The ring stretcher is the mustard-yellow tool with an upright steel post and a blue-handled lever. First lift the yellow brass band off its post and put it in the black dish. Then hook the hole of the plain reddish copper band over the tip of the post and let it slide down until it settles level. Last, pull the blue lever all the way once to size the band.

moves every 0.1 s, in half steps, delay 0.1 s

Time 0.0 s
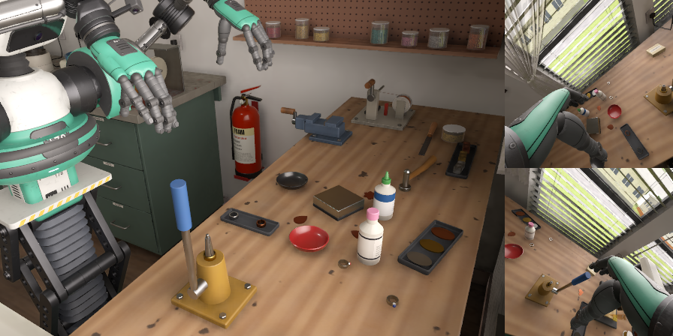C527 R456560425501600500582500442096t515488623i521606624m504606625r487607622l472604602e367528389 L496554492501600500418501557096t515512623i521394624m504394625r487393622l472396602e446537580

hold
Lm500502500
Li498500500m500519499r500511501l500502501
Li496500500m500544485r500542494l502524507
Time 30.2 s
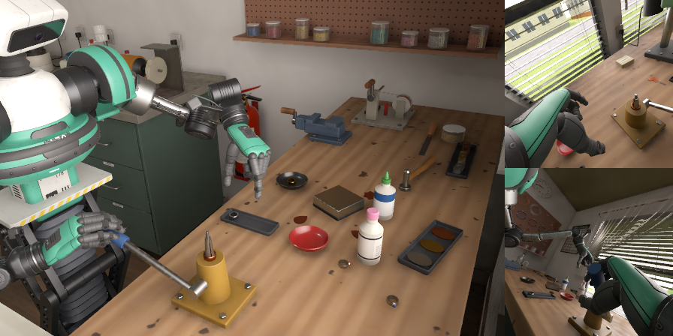C527 R423631439578542546547412502027t515526624i521569625m504567625r486577623l471573609e297611396 L495614454485596478429505570056t515502624i515404625m506457574r490460566l478461559e462612552

R491524504r503465488
R491526504m499500500r503464487l503494499
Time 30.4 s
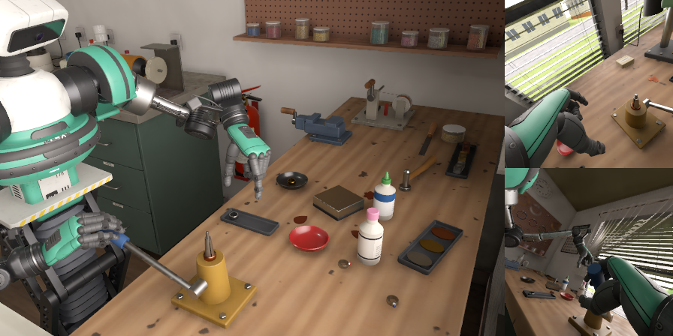C527 R423631439578542546547412502026t515526624i521568626m504567625r486577623l472572609e297611396 L495614454485596478429505570056t515502624i515404625m506457574r490460566l478461559e462612552

R488532503l503494499e500500500
R488534503m500501500r504465486l503494499
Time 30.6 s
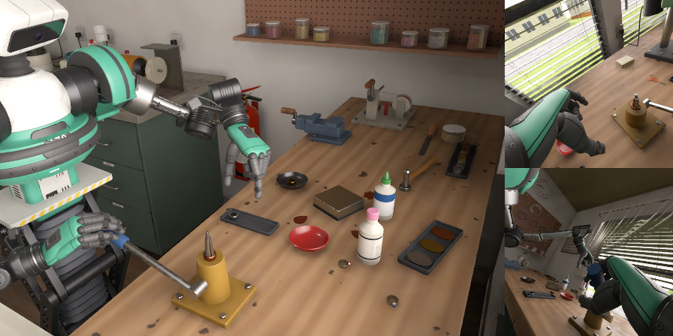C527 R423631440578542546546411503025t515526624i521567626m504567625r485576623l471571609e297611396 L495614454485596478429505570056t515502624i515404625m506457574r490460566l478461559e462612552

R490534502
Ri499498499l504493499
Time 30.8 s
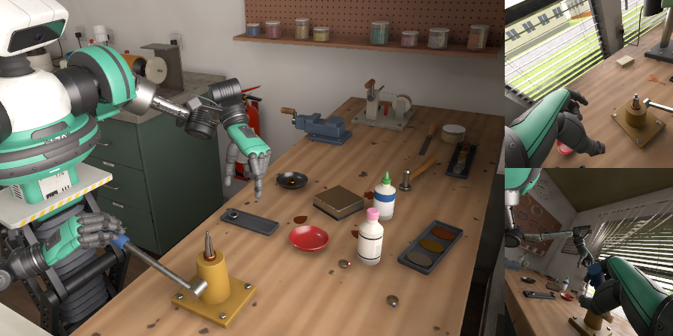C527 R423631440578542546546411503026t515526624i521567626m504567625r486576623l471571609e297611395 L495614454485596478429505570056t515502624i515404625m506457574r490460566l478461559e462612552

Rl505493499
Rl506491499
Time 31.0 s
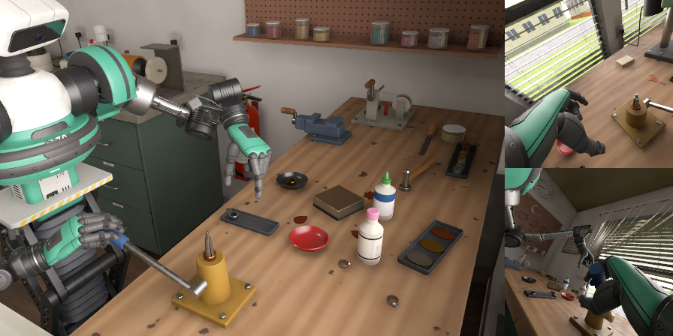C527 R423632440578543546546412503026t515526624i521568625m504567625r491573622l470573609e298611395 L495614454485596478429505570056t515502624i515404625m506457574r490460566l478461559e462612552

R491528498t500495500i500503500m500505500r498473488l507496500
R495516495506504509500i501504500
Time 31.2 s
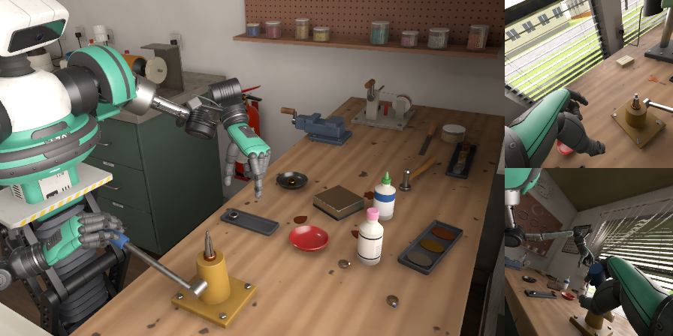C527 R423632440578543546547412503026t515526624i520568625m504568625r491572622l470573609e298611395 L495614454485596478429505570056t515502624i515404625m506457574r490460566l478461559e462612552

R502498489510504514500i501504500r499474488l507497500e500488492
R512472483515506519500i501502500r500474488l506495500e506480482
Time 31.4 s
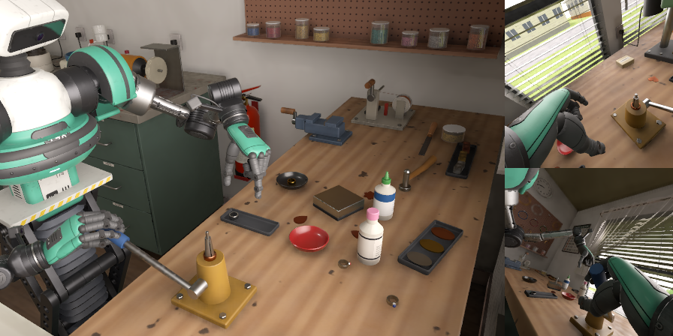C527 R424629440576544547549413502035t515522624i521572625m504572625r490572622l471575609e298609393 L495614454485596478429505570056t515502624i515404625m506457574r490460566l478461559e462612552

R523452476518506522500i501502500l506495500
R531436468523508525500i500501500r498477490l506496500
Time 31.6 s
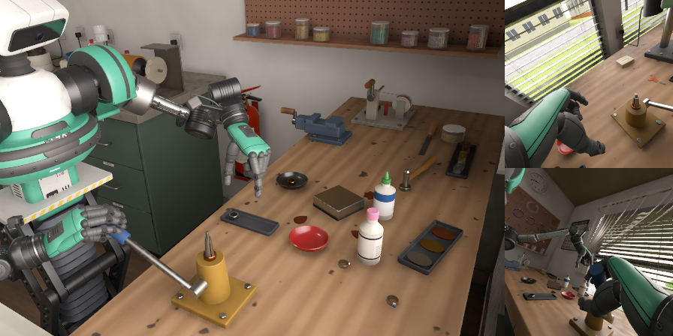C527 R426625439574546548554416498036t515521624i521572625m504572625r491570621l472573609e299608391 L495614454485596478429505570056t515502624i515404625m506457574r490460566l478461559e462612552

R538432462526508529500l506498500 L495498497
R540440459524508529500r498483492l505500499
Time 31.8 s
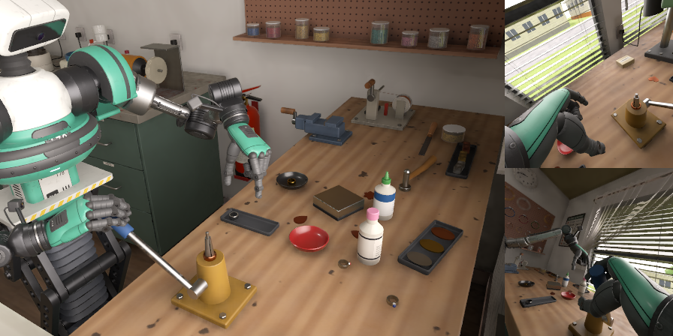C527 R430618437570549551561421492036t515521624i521573625m504572625r489567620l475572609e301607389 L495614455485596478429505570056t515502624i515404625m506457574r490460566l478461559e462612552

R537450456524510529500i500499500r500484492l504500499
R538458454524510531500r500486493l502500499
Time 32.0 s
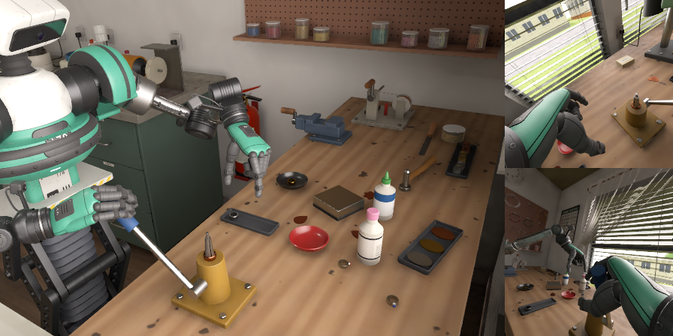C527 R435611435565552555569429486036t515521624i521573625m504572625r488566620l477573609e305605385 L495614455485596477429505570056t515502624i515404625m506457574r490460566l478461559e462612552

R542462451524510531500r500487494l501500500
R543466448522512532500r499488495l501500500
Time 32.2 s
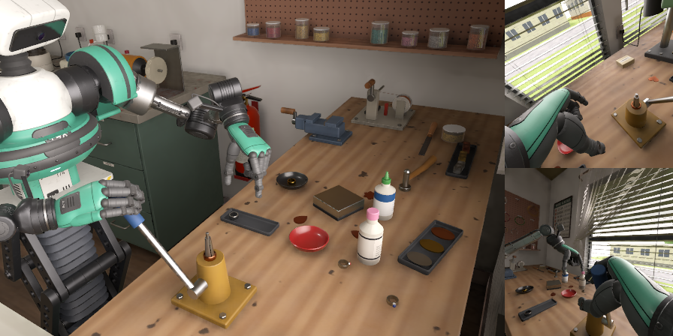C527 R441605431559555559577441478036t515521624i521572625m504572625r488567620l477574609e314605380 L495614455485596478429505570056t515502624i515404625m506457574r490460566l478461559e462612552

R543472448522512532500r499489495l501500500
R544476446523512534500r499489495l500499500
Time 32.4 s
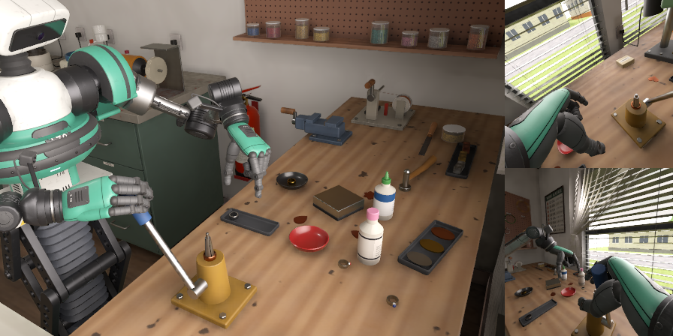C527 R445602429556556561581448473036t515521624i521572625m504572625r488567620l477574609e317605379 L495614455485596478429505570056t515502624i515404625m506457574r490460566l478461559e462612552

R548480443523512534500r499490496l499500500
R550484443521512534500r499491496
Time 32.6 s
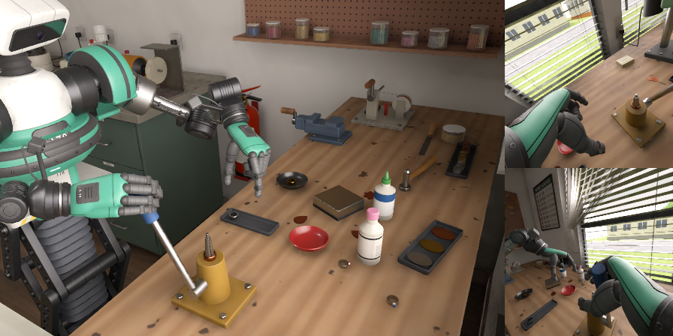C527 R450599426550557565586460468036t515521624i521572625m504572625r488568620l476575609e324607378 L495614455485596477429505570056t515502624i515404625m506457574r490460566l478461559e462612552

R547490441521512534500l499499500
R547494441520512532500r498492497l499499500
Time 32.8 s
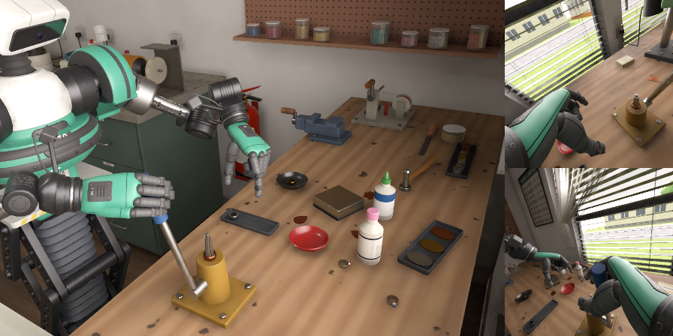C527 R456596422545558568589472465036t515521624i521573625m504572625r488569620l476575609e333608377 L495614455485596477429505570056t515502624i515404625m506457574r490460566l478461559e462612552

R546500444518512533500r498492497
R540504445516510531500r497493497l498499500
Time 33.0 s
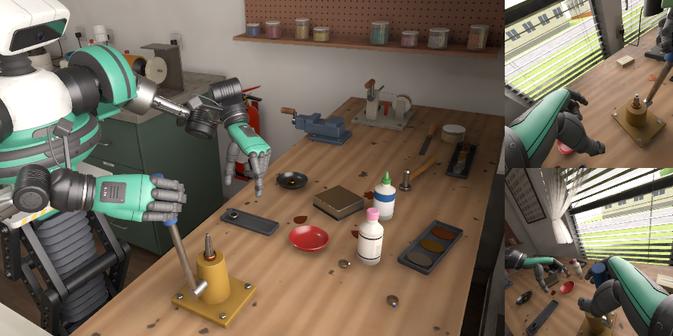C527 R462595419540557572591484462036t515521624i521573625m504572625r488569621l475575609e341607376 L495614455485596477429505570056t515502624i515404625m506457574r490460566l478461559e462612552

R533506451515510527500t500495500i500505500m500505500r497498498l496503501
R523506457512510522500t500492500i500509500m500508500r497500498l495506501
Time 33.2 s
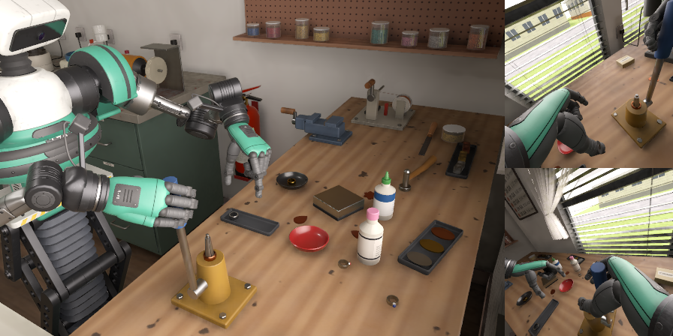C527 R468595415535557575592496460036t515521624i521573625m504573625r487572621l474575609e349606376 L495614455485596478429505570056t515502624i515404625m506457574r490460566l478461559e462612552

R511498470508508515500r498500499l498507500
R501488485i500504500r500502499l501505499
